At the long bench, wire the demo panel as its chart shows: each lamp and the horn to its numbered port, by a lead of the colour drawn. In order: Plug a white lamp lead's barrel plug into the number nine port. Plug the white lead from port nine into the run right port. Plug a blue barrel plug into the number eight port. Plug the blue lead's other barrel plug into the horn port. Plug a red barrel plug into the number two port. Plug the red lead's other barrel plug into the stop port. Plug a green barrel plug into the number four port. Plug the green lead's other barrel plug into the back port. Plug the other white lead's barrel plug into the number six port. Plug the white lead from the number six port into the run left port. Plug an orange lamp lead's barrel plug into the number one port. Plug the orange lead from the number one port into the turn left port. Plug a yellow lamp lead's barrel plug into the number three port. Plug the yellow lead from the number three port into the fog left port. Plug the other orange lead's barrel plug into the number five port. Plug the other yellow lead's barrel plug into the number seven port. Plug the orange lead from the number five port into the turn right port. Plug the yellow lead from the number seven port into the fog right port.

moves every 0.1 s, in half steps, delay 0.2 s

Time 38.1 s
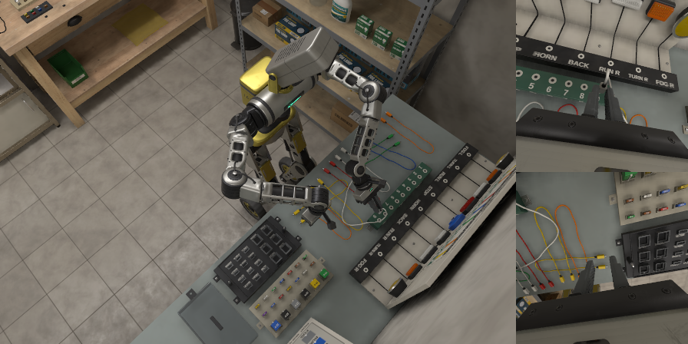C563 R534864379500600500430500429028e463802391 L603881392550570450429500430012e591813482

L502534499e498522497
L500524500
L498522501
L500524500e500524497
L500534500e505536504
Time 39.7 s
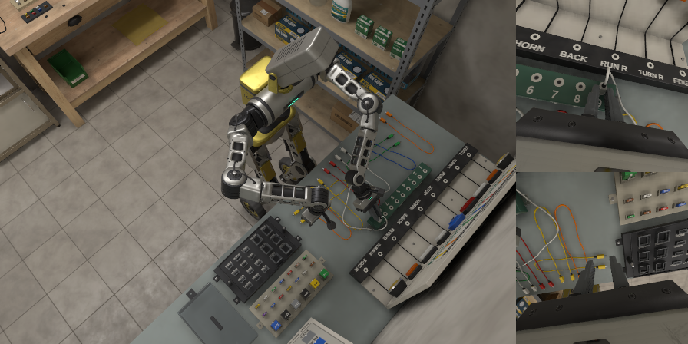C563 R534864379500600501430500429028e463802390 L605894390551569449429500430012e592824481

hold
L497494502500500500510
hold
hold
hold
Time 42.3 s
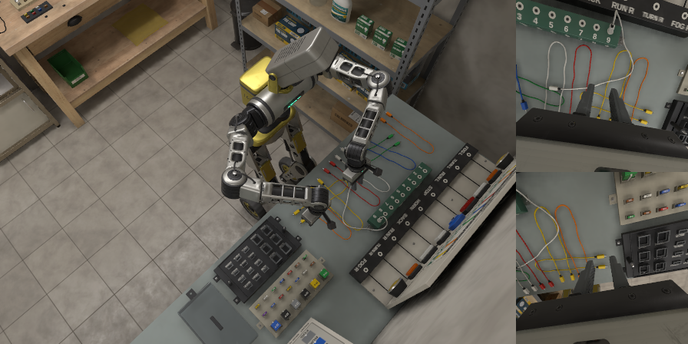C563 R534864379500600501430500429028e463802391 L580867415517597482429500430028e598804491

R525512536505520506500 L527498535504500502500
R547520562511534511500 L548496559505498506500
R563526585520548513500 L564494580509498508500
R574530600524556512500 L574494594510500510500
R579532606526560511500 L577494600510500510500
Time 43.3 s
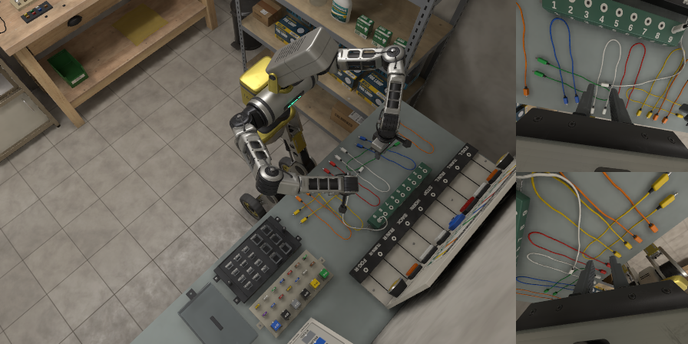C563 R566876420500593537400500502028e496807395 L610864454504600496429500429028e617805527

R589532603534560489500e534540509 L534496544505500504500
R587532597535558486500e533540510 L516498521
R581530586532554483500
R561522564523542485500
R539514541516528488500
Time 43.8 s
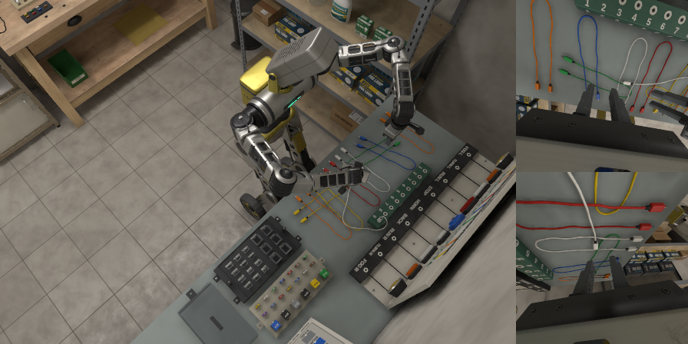C563 R589885446534577555415499553028e506817398 L618863464500600500429500429028e618806536

R519506518507514492500
R506502505
hold
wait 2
R500514500498500501497
R500532497497502502497
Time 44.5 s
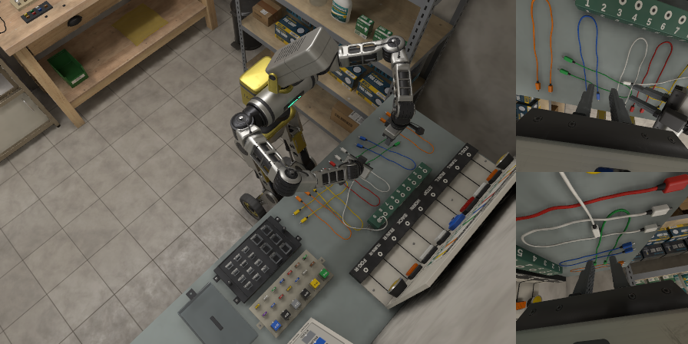C563 R595887452545571555423500564028e508819399 L618863464500600500429500429028e618806536

R500548497495504504500
R500554497495504504500
R500548500497502502500
R499536498
R499524498
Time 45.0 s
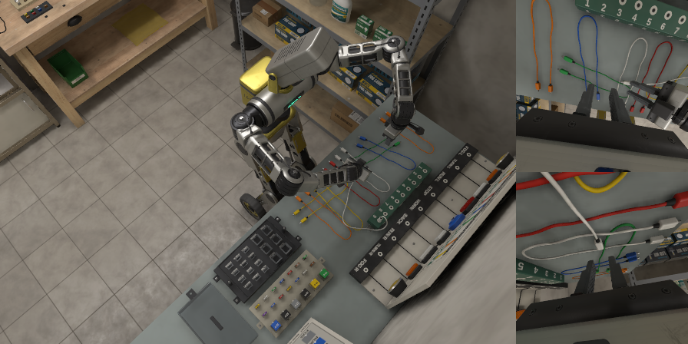C563 R595897452544574551424500565025e511823401 L618863464500600500429500429028e618806536

R500516500
hold
hold
R500500500498500501475
hold
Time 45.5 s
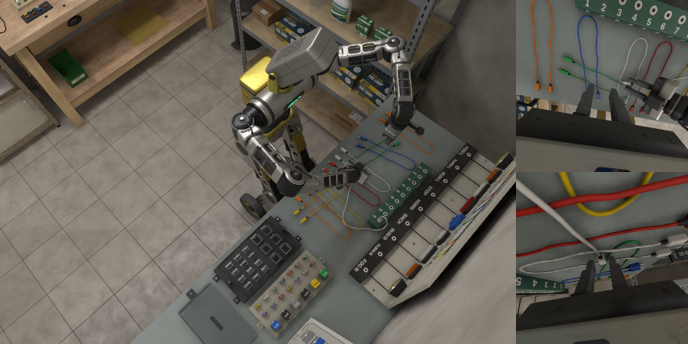C563 R595902452544574551424500565025e512826401 L618863464500600500429500429028e618806536

R500500500500500500500
hold
hold
hold
R499484498495500504500
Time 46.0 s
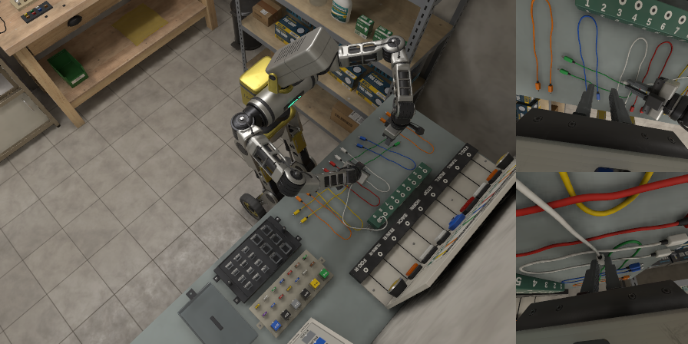C563 R595902451544574551424500565012e512825401 L618863464500600500429500429028e618806536

R496466495489498509500
R493446485479488516500
R488440471471476522500
R484444457467462523500
R480456445463452521500
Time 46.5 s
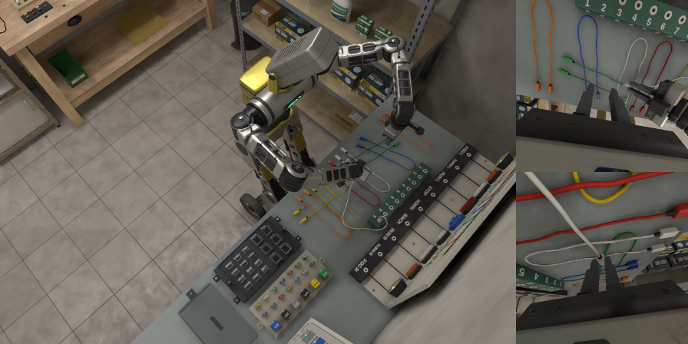C563 R593894449534583544421500561012e515812405 L618863464500600500429500429028e618806536

R480464435461446518500
R482464431460442513500
R483464428459442509500
R484464427458442504500
R487464427457442500500
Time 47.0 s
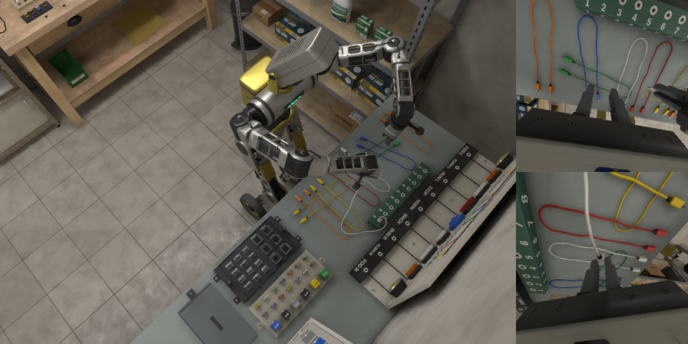C563 R588882433504598521402501518012e519803411 L618863464500600500429500429028e618806536

R490464427456444496500
R498466426457444490500
R508472421458444484500
R521482416460446480500
R533490412459448476500e468502472
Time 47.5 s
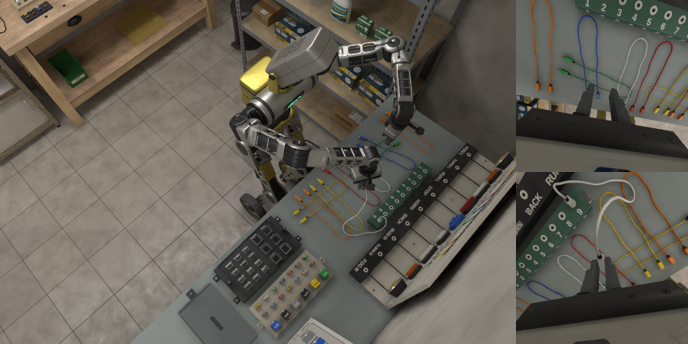C563 R586873413507598482407500464012e514793412 L618863464500600500429500429028e618806536

R542494413461450472500e464524457
R546500415466452468500e461544446
R553508421471462469500e472556453
R558518431477476473500
R552520450484488479500
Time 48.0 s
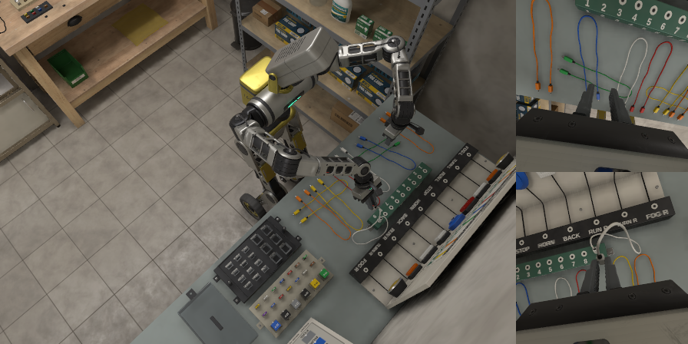C563 R596871389543582461433500426012e506800402 L618863464500600500429500429028e618806536

R538518468492496486500
R521510484497500492500e508528497 L500500500
Re500512497
hold
hold
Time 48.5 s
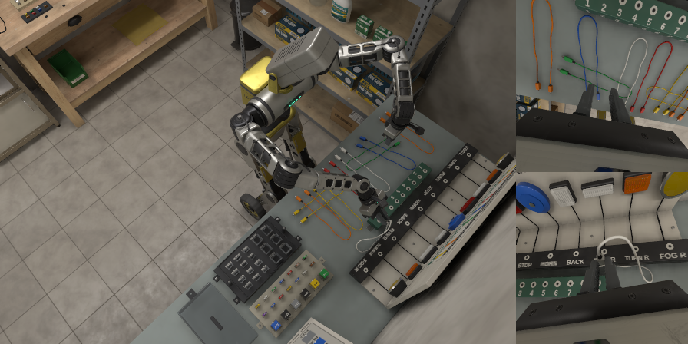C563 R606875380556571457440500420012e508809401 L618863464500600500429500429028e618806536

hold
hold
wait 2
R517510487
R535520473
R546532465499500498500
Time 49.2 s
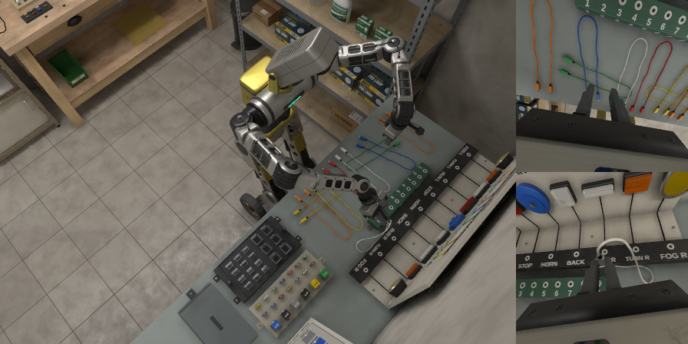C563 R607875378556570457439500421012e509809401 L618863464500600500429500429028e618806536

R545540463
R533550474
R516554488
R505544496
R500532497
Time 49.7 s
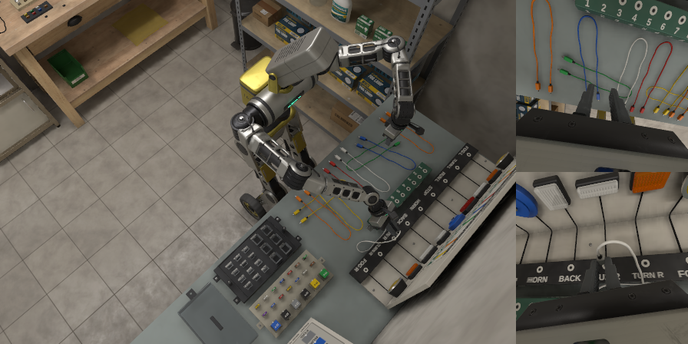C563 R616887371557570457439500420012e518823406 L618863464500600500429500429028e618806536

R500524500
R501522502
R500526500
R501538502
R501542502
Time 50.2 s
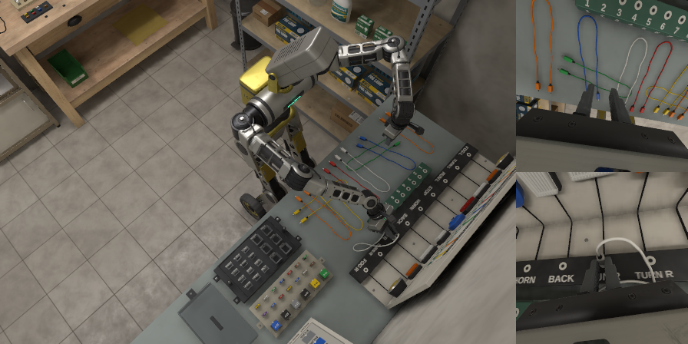C563 R616893371557569456439499421012e519828408 L618863464500600500429500429028e618806536

R501546502
R501540502
hold
hold
R498518501
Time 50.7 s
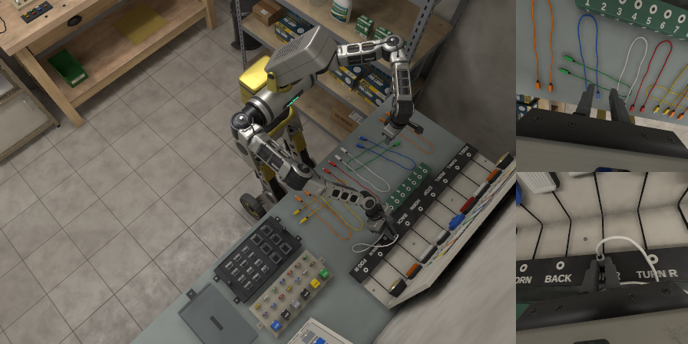C563 R616895371558568455439500421012e520829408 L618863465501600500429500429028e618806536

R498500501
R498496501
hold
hold
hold
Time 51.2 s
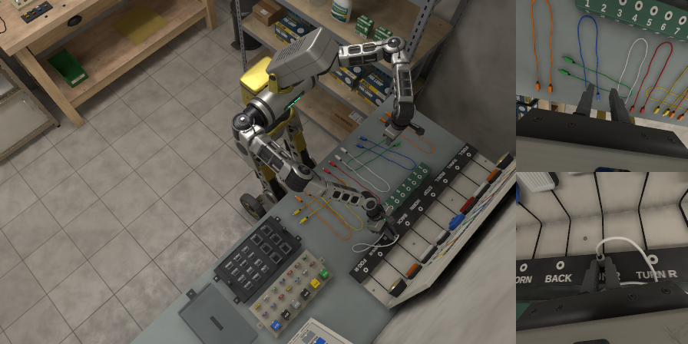C563 R616894371557570456439500420012e519828407 L619863464500600500429500429028e618806536

R498496501501500502510
hold
hold
hold
R500500500
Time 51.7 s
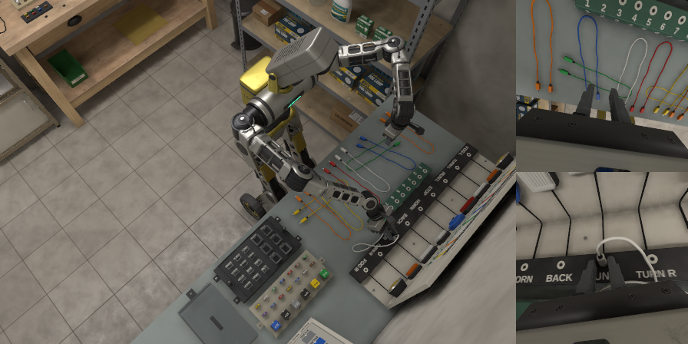C563 R616894371557570457439500420022e519828407 L618863464500600500429500429028e618806536

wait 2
R495494504 L492510509506496508500
R487486510 L481524517514492515500
R472466519e465462471 L466542531524486525500
R457448530 L453554541531480537500
R446432541 L445560547534476544500
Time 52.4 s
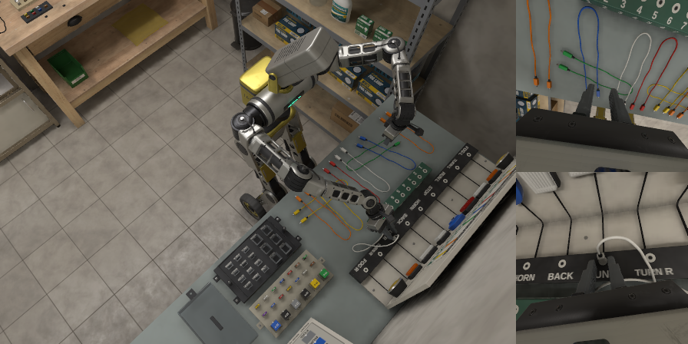C563 R614892373556570457439500420022e516823404 L616867467493600507432500426028e619809534

R438424550502500503506 L442562549534474547500e506540491
R435428550510500513500 L442560547531476547500e505544496
R435440547518502524500 L448552540527478545500
R432456539527502535500 L462540529520482535500
R427466533533502543500 L475526519513488523500
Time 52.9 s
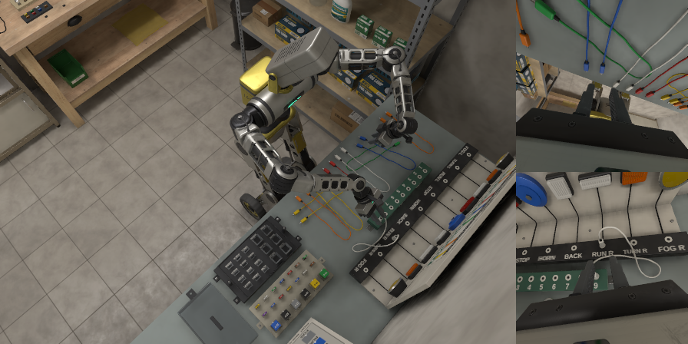C563 R598873384552575460439500421028e501806398 L601883479450582529450500413028e620821532

R410476524534504542500 L487512510506494511500
R394484513531506537500 L497504502501498504500
R380490501527508532500 L500500500
R376492496525510529500
R378492495522510526500e427492483
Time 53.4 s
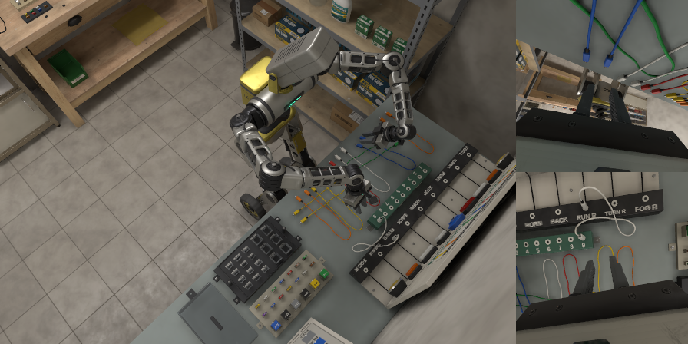C563 R575866390522596482436500423028e490800394 L596887483436571530457500410028e620825533

R386492496521508524500e430494488
R412494497517508519500
R443496498513506513500
R472498499
R490500500502500503500
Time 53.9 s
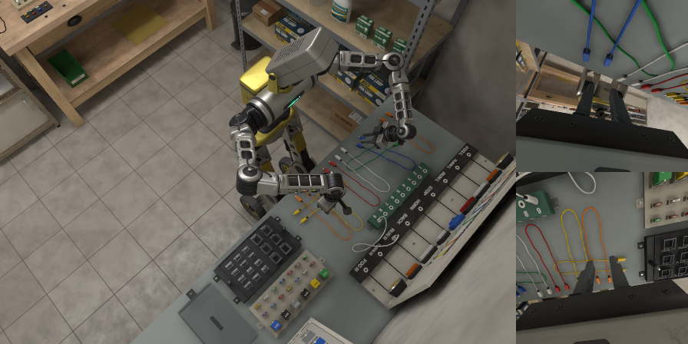C563 R547864390502600498430500429028e473800391 L596887483436571530457500410028e620825533

hold
hold
hold
L497514500500504500497
L497532500500506500497
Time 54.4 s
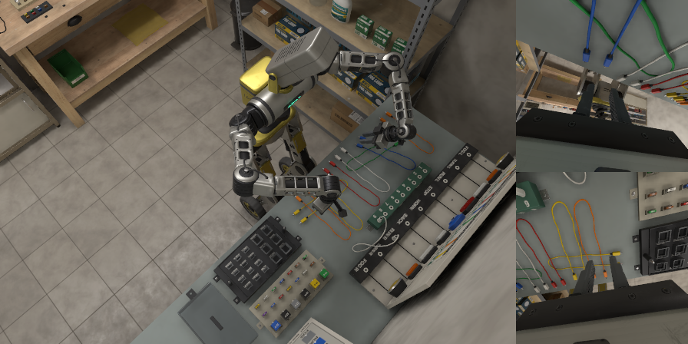C563 R544864390500600500430500429028e473800391 L596887483436571530457500410028e620825533

L497546500501506502500
L497552500501506502500
L497546500500506500500
L500536500
L500524500
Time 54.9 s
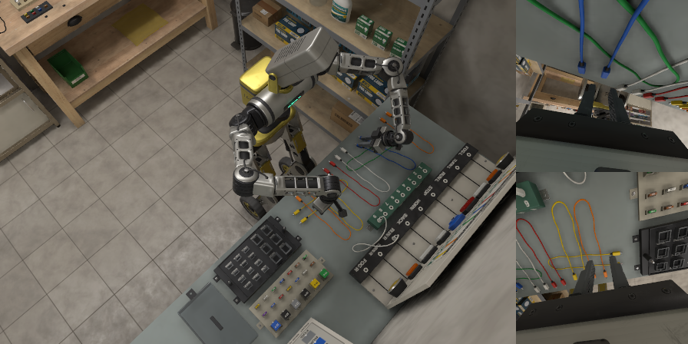C563 R544864390500600500430500429028e473800391 L595898483437570534453500412025e620830529

L500516500
hold
hold
L500500500500500500475
hold
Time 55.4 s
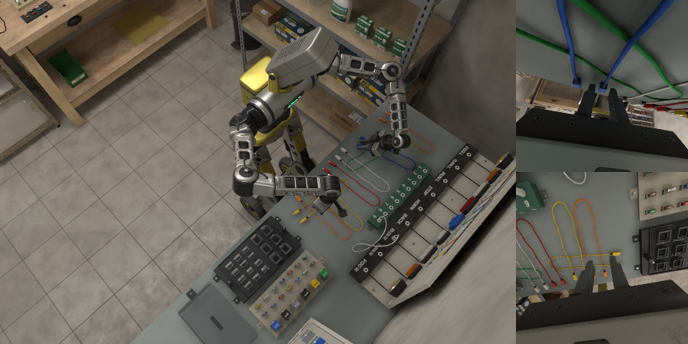C563 R545864390500600500430500429028e473800391 L596902483437570534452500412025e619832528

hold
hold
hold
hold
L502482499497500492500
L503460498492500483500
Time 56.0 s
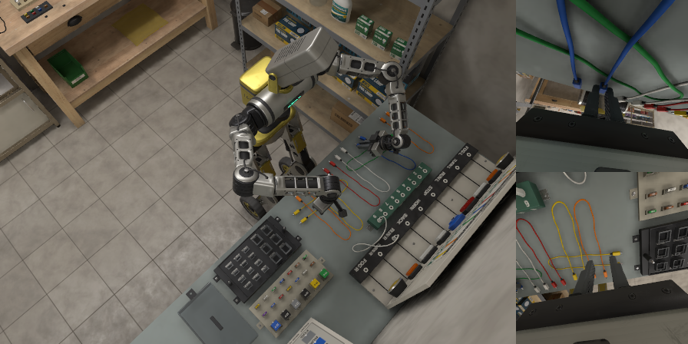C563 R544864390500600500430500429028e473800391 L596902483437570534452500412012e619832528

L506426501484504472500
L507396502478510464500
L506374505474518459500
L506364508473522458500e489416554
L506360508471524459500
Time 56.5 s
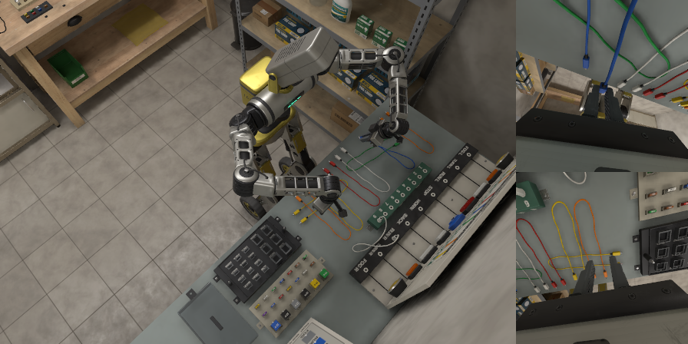C563 R545864390500600500430500429028e473800391 L597884483457587526447499415012e621821537

L505358506470524460500
L503356508469524463500
L502356506470524467500
L499356506475524474500e474450532
L499354506476522478500e473450521
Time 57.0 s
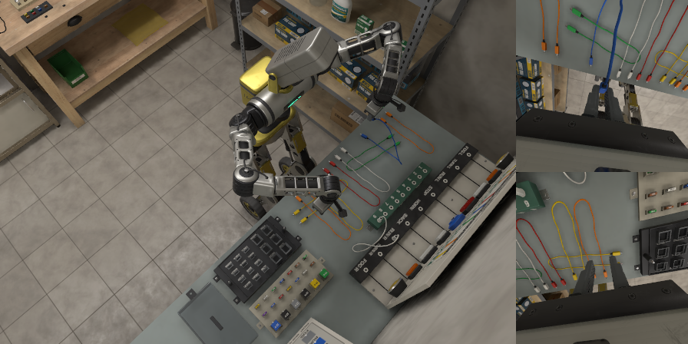C563 R544864390500600500430500429028e473800391 L598842485499600500428499430012e615800554

L498352504478520481500e475454514
L498354507479520483500e475454507
L498354507479520486500e466446508
L496354505477520487500e462446506
L496364505477518487500e468454497
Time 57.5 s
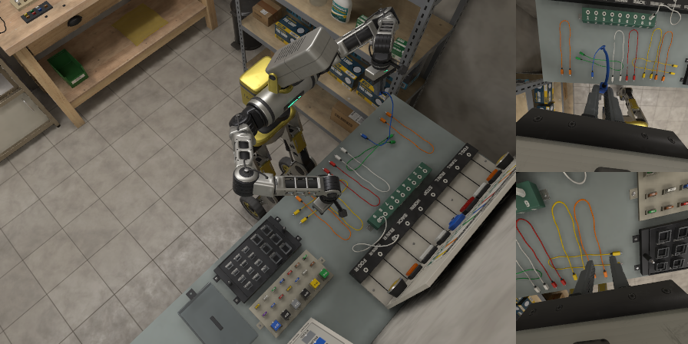C563 R545864390500600500430500429028e473800391 L597802487514596477416500446012e607786558

L497386502481516489500e474464492
L497444502491512494500
L497508502500510500500
L501572502508504504500
L503616500513500507500
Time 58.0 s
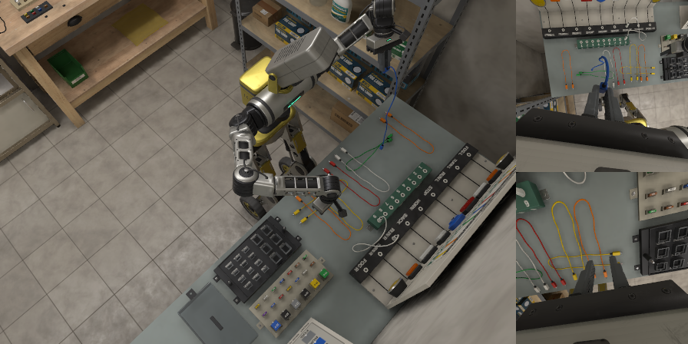C563 R544864390500600500430500429028e473800391 L596781488517592464409500458012e603780558

L503636498516494508500
L505640494516488508500e524544515
L506642488514484509500e520540507
L508644484512482509500e522540499
L511644481512480509500e521538491
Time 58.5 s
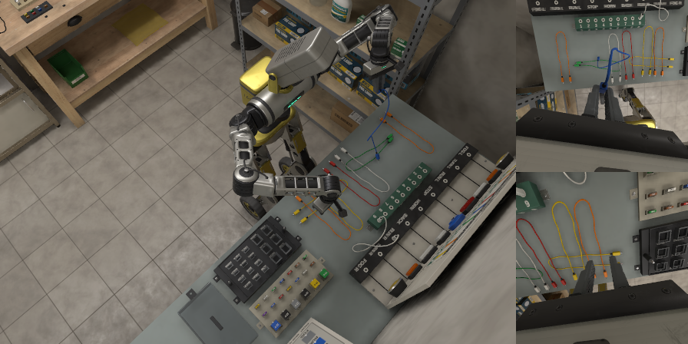C563 R544864390500600500430500429028e473800391 L597816487513597477413500451012e610792562

L509644483510480507500e524544482
L509644483510480507500
L510642480509480508500
L508630471508482507500
L506614458502484503500
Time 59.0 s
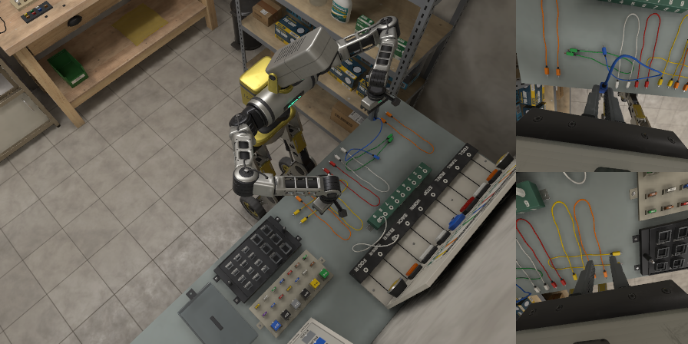C563 R544864390500600500430500429028e473800391 L600855482508599490423500436012e616804556

L502578430492488493500e512510430
L500542402485494487500
L496512380480498480500
L494498366476500475500
L494492361473500475500
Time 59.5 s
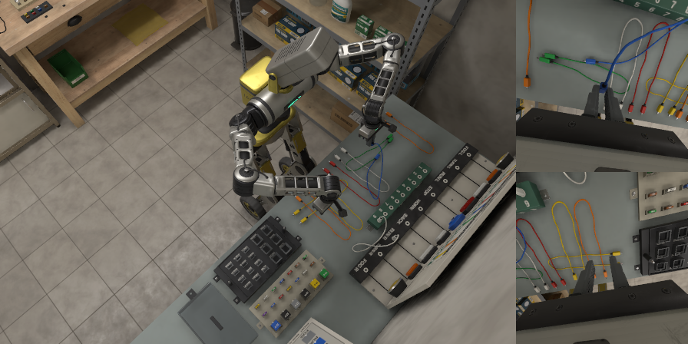C563 R544864390500600500430500429028e473800391 L600874461516598484429500429012e618807535

L494490361472502473500e471492393
L495488362472502473500
L495488365473500475500
L504498376473500475500
L513508392475502474500
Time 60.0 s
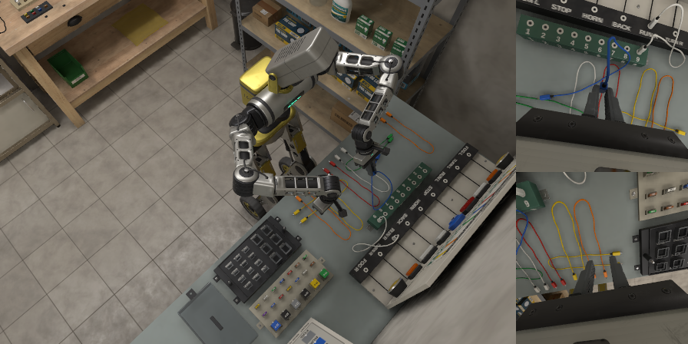C563 R544864390500600500430500429028e473800391 L598873425537585463429500429012e610807507

L520514424479502479500
L520514454483500485500
L514508479
hold
hold
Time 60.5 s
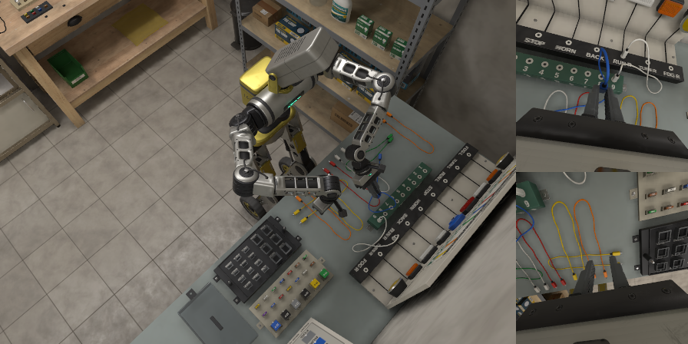C563 R545864390500600500430500429028e473800391 L602876408549572451429500430012e605813496

hold
hold
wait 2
L515508483499500498500e495502494
L531518469e489512483
L541528458
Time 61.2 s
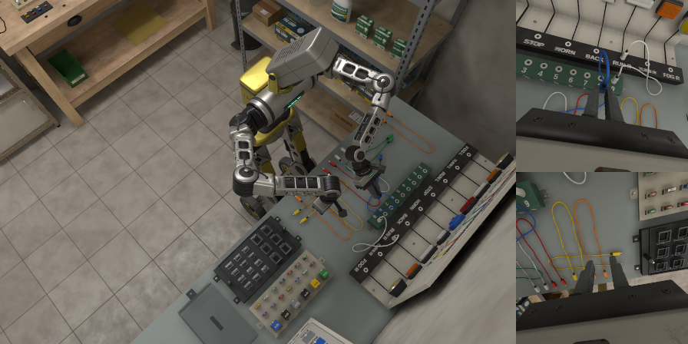C563 R544864390500600500430500429028e473800391 L603877406549571450429500430012e605813495

L543536457
L530548470
L513554485
L504546495
L500534500
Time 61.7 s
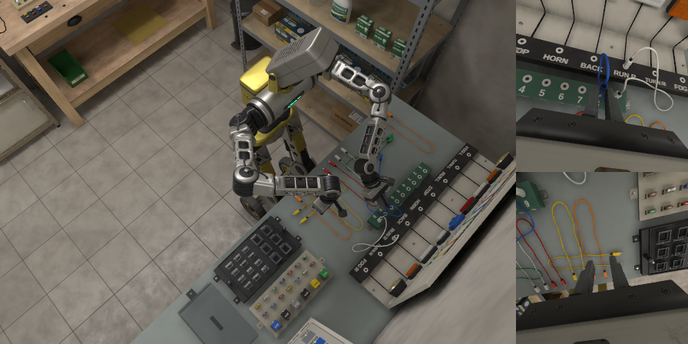C563 R544864390500600500430500429028e473800391 L611886398549571450429500430012e602820491

L498524501
L500522500
L500526500
L498536501
L498544501
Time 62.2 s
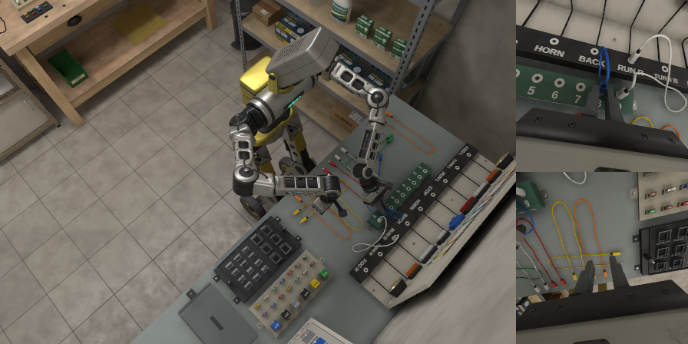C563 R544864390500600500430500429028e473800391 L612893397550570449429500430012e600827489

L498546501
L500546500
hold
hold
L498522501e496496495
L498500501
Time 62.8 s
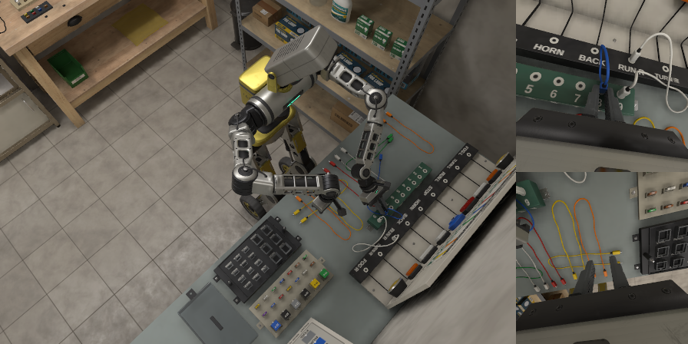C563 R544864390500600500430500429028e473800391 L612894397552568448429500430012e600828489

L498496501
hold
hold
hold
L498484501
